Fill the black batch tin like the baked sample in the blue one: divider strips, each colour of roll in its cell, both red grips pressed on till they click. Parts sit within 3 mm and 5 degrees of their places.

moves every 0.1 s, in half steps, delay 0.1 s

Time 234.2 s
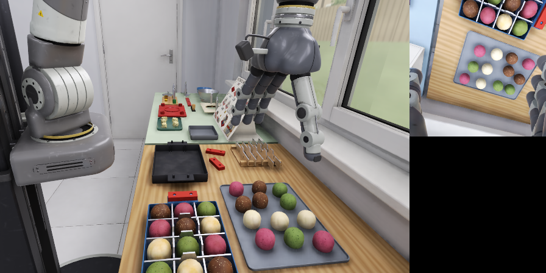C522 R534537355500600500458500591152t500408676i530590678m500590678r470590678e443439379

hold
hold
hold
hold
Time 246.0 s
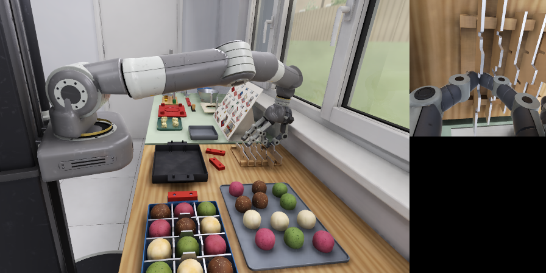C522 R576597487488599498402488485000t500490675i530608670m500510678r470608670e520514415

R456454487i500492505r500492505e498458458
R427478479e500462434
R412492475498500501500e496464428
R404496472e494464436
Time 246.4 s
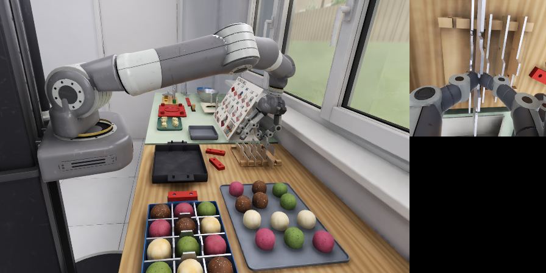C522 R564589484489599498402489485000t500490675i530600675m500510678r470600675e519504406

R398500473e491468437
R398498471499500502500e490474441
R400498471498500501500e488478447
R398500473e488480455
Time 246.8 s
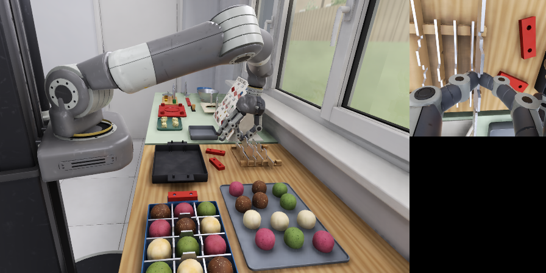C522 R542589478489599497402489485000t500490675i530599675m500510678r470599675e517497391

R398500473e487480459
R400498471e488482463
R398500471497500503500e489484468
R400500471e489488472
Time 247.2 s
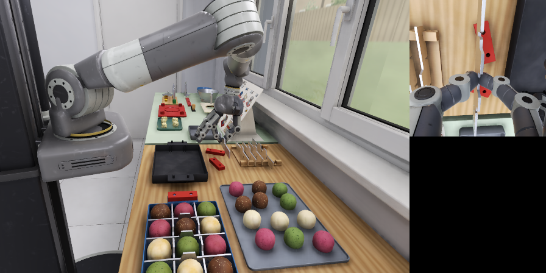C522 R520589471490599496402489485000t500490675i530599675m500510678r470599675e514492382

R400500473e491492474
R400498473e491492481
R400500471498500501500e492490483
R400500471e493492488
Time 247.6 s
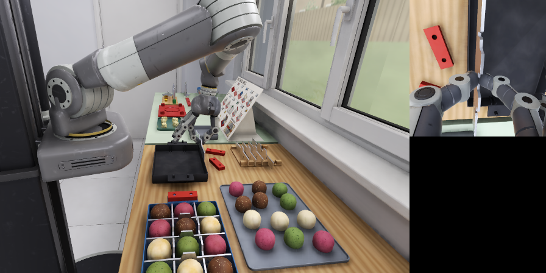C522 R498589465489599495402489485000t500490675i530599675m500510678r470599675e512489376

R400500471e494494492
R404500472e497498497
R426512481499500504500e505506506
R453526489e509514513
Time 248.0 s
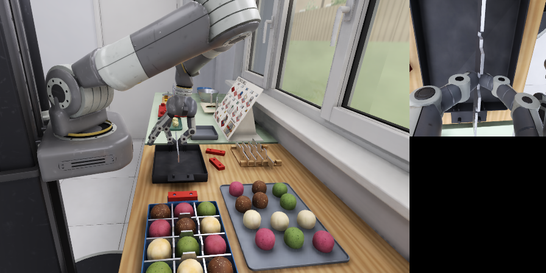C522 R477589459490599494402489486000t500490675i530599675m500510678r470599675e510487374

R478522496e507514510
R494508498e503508503
R501500498500500500500e500502500
hold
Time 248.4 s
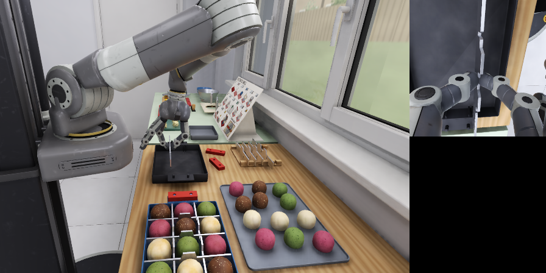C522 R473593458489599493402488486000t500490675i530599675m500510678r470599675e512489376

hold
R502502501499500502500
R502508499497500503500
R503510497497500503500
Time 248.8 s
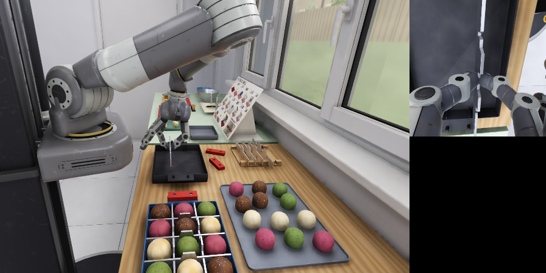C522 R473594458488599493402487486000t500490675i530599675m500510678r470599675e512490376

R503510497497500503500
R503510497
R502510499
R500510500
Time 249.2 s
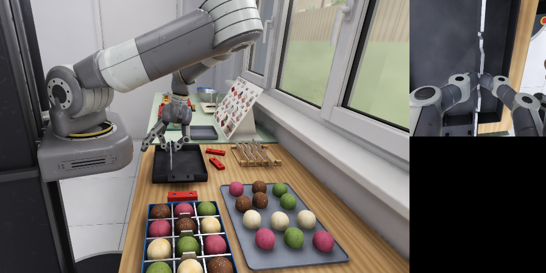C522 R473596457486599491402485486000t500490675i530599675m500510678r470599675e513491377

R500510500
R501508502
R501506504502502499500
R499508502504502499500
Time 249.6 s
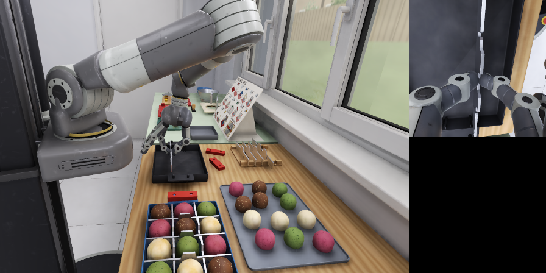C522 R474598458486599491402485486000t500490675i530599675m500510678r470599675e513492378

R501510498504500501500
R501510498504500501500
R500510500504500501500
R499510498
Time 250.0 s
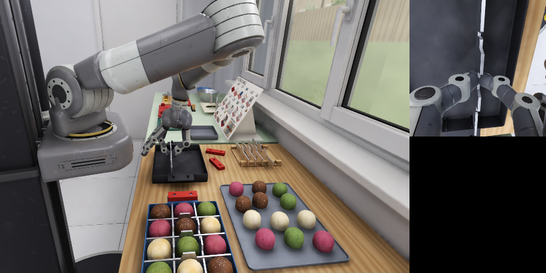C522 R474600458486599494402485486000t500490675i530599675m500510678r470599675e514493376

R499510498502500501500
R499512498
R501512496e505512497
R501512496
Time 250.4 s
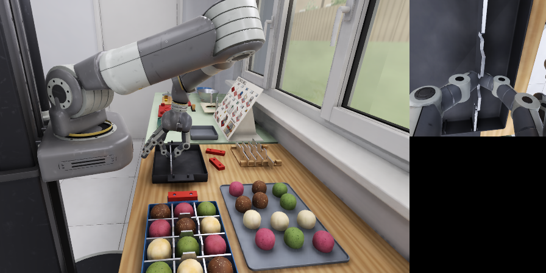C522 R473602458486599495402485486000t500490675i530599675m500510678r470599675e514495376

R501514496502500501500t500527485i500500499m500456470r500501499
R499512496
R499510498
R499508498i500496501r500498501
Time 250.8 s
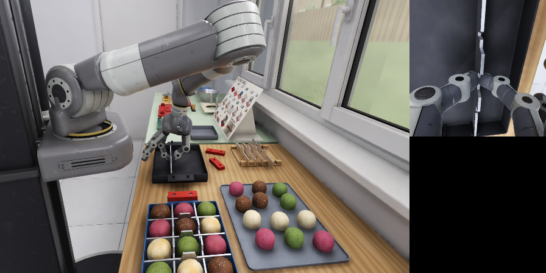C522 R474605457485599496402485486000t500490675i530598675m500510678r470599675e515497375

hold
R501502498
hold
R500500500500500500500
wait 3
Rt500526486m500458472r500499500
Rt500513494m500478489
Rt500499500m500499500r500501500
Rt500498500m500501500r500501500
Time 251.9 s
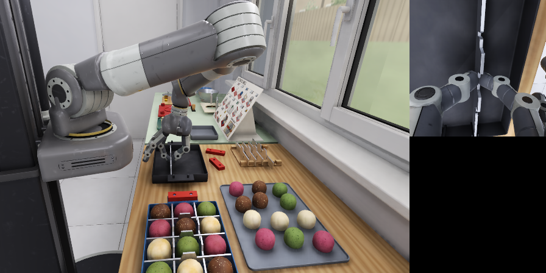C522 R473606457485599496402485486000t500490675i530594676m500510678r470596676e515497375

Rt500497500m500502500
Rt500497500m500503500
Rt500494500i500510495m500505500r500509495
Rt500494500i500516491m500505499r500515491
Ri500521488r500516490
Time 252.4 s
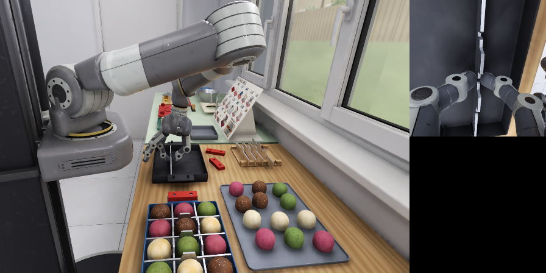C522 R473606457485599496402485486005t500485675i530596675m500514678r470599675e515497375

Ri500516490m500501500r500514490
Ri500511493r500512490
R500484500i500509493r500510492
R501462498i500507494r500507494
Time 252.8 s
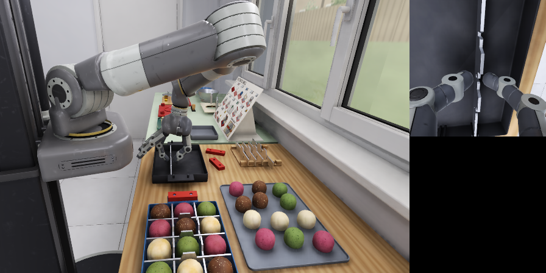C522 R473605457485599496402485486013t500481675i530619662m500517678r470619662e515496375

R508444500
R524434505i500503498m500499500e479468479
R551448511t500502500i500501500m500496499e484478483
R579476516500500500500t500508497i500495504m500486494r500495504e495496496
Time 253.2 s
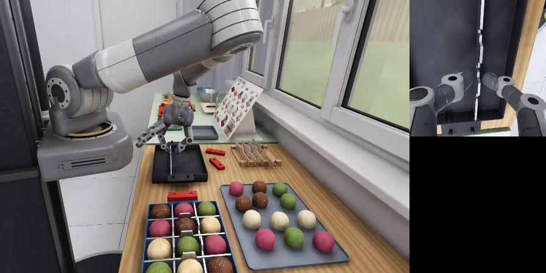C522 R476595458486599496402485486013t500481675i530624657m500517678r470624657e511491371

R596496521t500503499i500498501m500494498r500500501e503504505
R602500523501500498500t500509497i500497502m500486495r500495504e505506510
R602500523t500497502i500505496m500508504r500503498e506504514
R600500522i500505496m500508503e508506521
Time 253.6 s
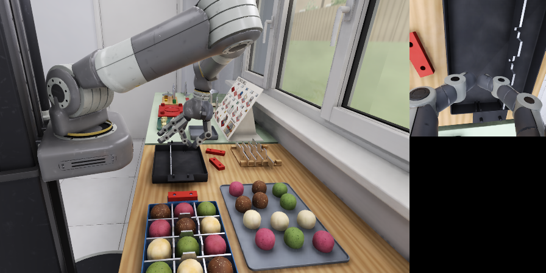C522 R495591462485599497402485485000t500486674i530618663m500507675r470622659e511491371

R600500522e510508524
R600500521i500505496m500504501e509508526
R600500522501500496500e510510530
R600500522e511512532
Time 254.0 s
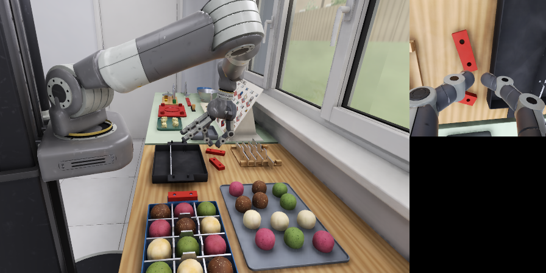C522 R517591467485599497402485485009t500483676i530622659m500515678r470625657e513493376

R600502522i500503497e512514537
R600502522501500496500e514518539
R600500522e513520541
R600500521e513520549
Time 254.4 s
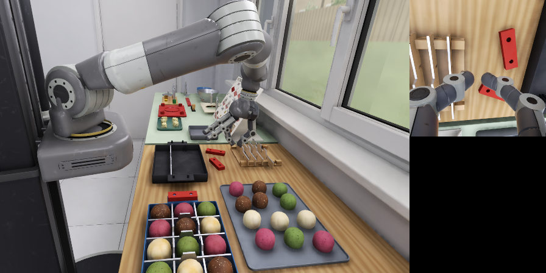C522 R539591472486599497402486485009t500483676i530623659m500515678r470625657e516496384

R600500522e512524553
R600502522501500496500e509524557
R582510517e508528552
R557518512e507528540
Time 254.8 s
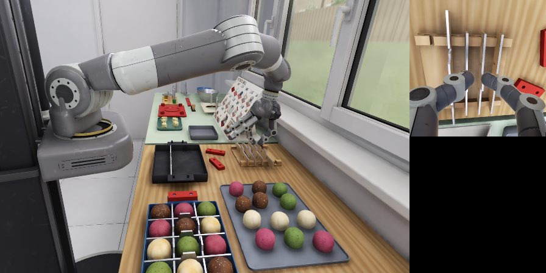C522 R564592477487599498402487485009t500483676i530623659m500515678r470625657e520504399

R531516507e505520520
R512508503
hold
hold
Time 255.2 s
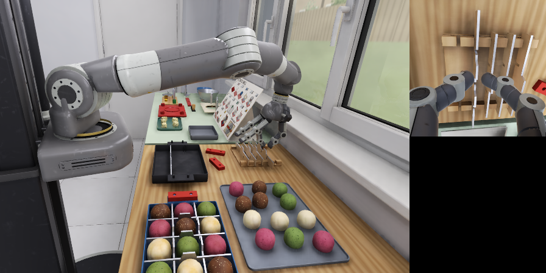C522 R570594478487599498402487485009t500483676i530623659m500515678r470625657e520506402

R498502499
R498518499501500498500
R500534500
R500534500
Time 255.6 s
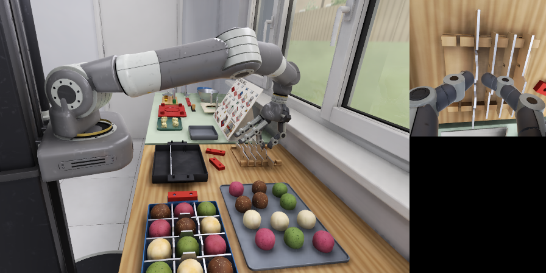C522 R569596478488599498402488485009t500483676i530623659m500515678r470625657e520507402

R499522502
R499510502
hold
hold
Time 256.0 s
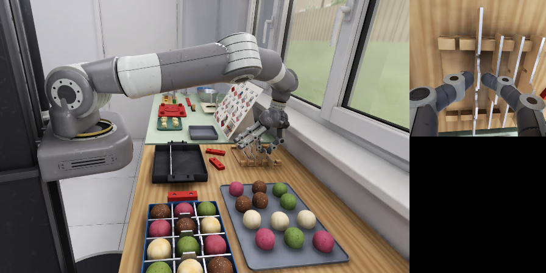C522 R569601479489599498402488485009t500483676i530623659m500515678r470625657e521510402

Rt500504500i500502498m500496500
Rt500505500m500495500
Rt500505500
Rt500505500m500495500
Rt500501500m500498500
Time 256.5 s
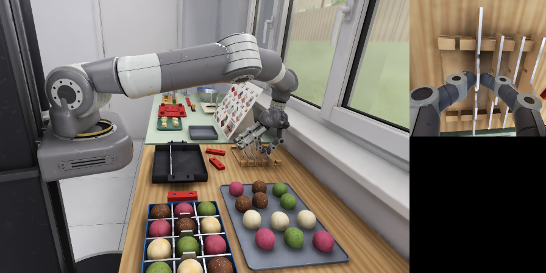C522 R569601479489599498402489485002t500486676i530622660m500512678r470625657e521510402

Rt500511495i500501499m500482492r500498502
Rt500521488i500498502m500467480r500494505
Rt500529483i500494505m500457471r500491508
Ri500492506m500459472r500492507
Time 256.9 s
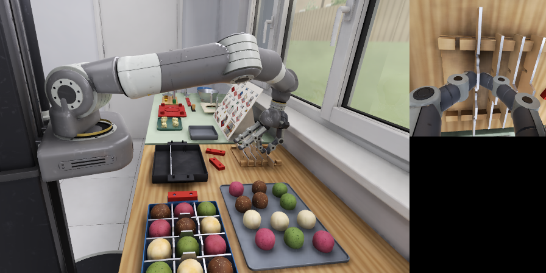C522 R569601479489599498402488485000t500488675i530620661m500509678r470623659e521510402

R498496499i500491506m500458471r500492506
R498476499i500493505r500492506
R501452498i500492505m500458472r500494504
R497436497i500492505e491466493
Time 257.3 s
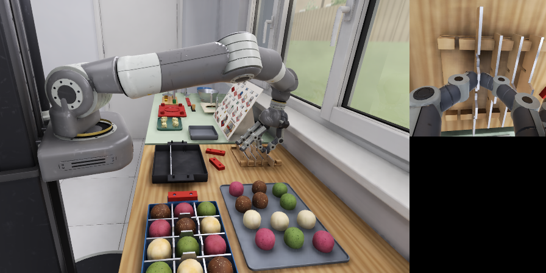C522 R569600479489599498402488485000t500489675i530611668m500509677r470610669e521508402

R487436496e491466487
R456454485i500495503r500497502e490462464
R422476475i500496502r500495503e488462440
R406490467e486464433
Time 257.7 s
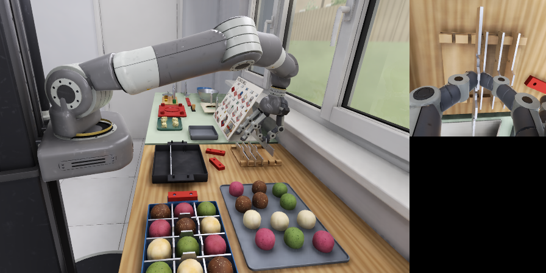C522 R565587477489599498402489485000t500489675i530603673m500509677r470608670e519500397

R402496465498500501500e483468437
R401500467i500497501r500498501e483474443
R401500467e483478445
R401500467e481480449
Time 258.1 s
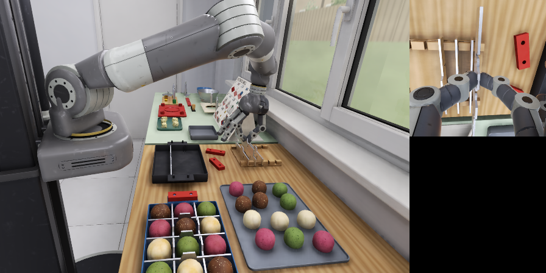C522 R541586469490599497402489485000t500489675i530598675m500509677r470603673e514492380

R401498467i500497501r500498501e480480453
R401500467e481484457
R399500467e480484461
R399500467499500502500e480486461
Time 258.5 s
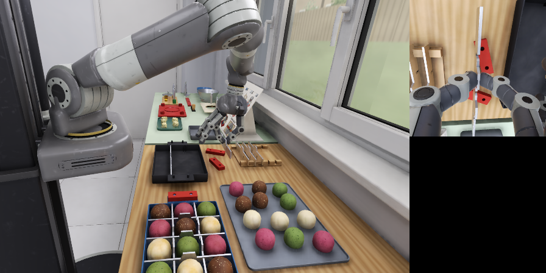C522 R522586463490599497402489485000t500489675i530595676m500509677r470601674e510488372

R401498467e481488465
R403500468e483490472
R407502469497502503500e488494478
R431514478
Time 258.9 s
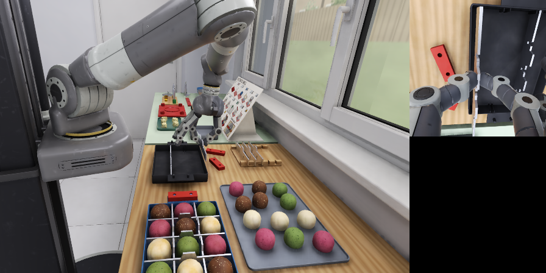C522 R500586455490599497402490485000t500489675i530595676m500509677r470601674e506485364

R460526486499500502500
R483520495
hold
Rm500458471r500498501
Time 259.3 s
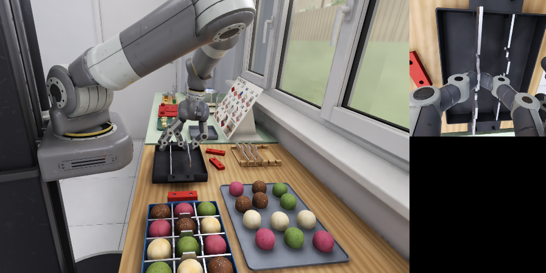C522 R490590452489599496402489486000t500489675i530595676m500509677r470601674e506485363

R500500500
hold
R500504500499500502500
R500508500
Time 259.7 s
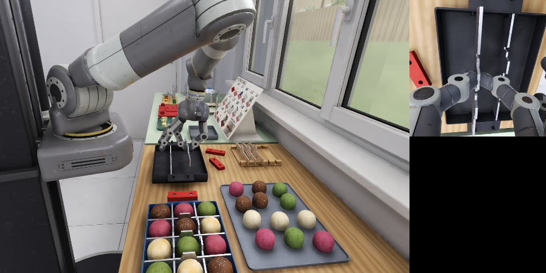C522 R490590452489599496402488486000t500489675i530595676m500509677r470599675e506486363

R500512500501500502500
R500512500
R500510500
R499510502
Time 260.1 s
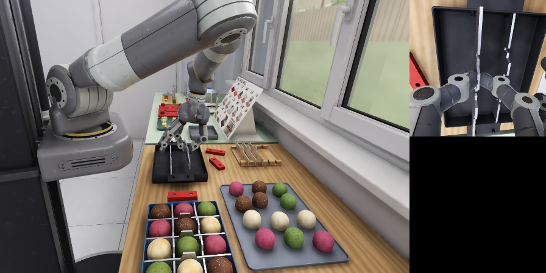C522 R490593452487599496402487486000t500489675i530595676m500509677r470599675e507487363

R500510500
R500510500
R499508502
R499508504502500501500
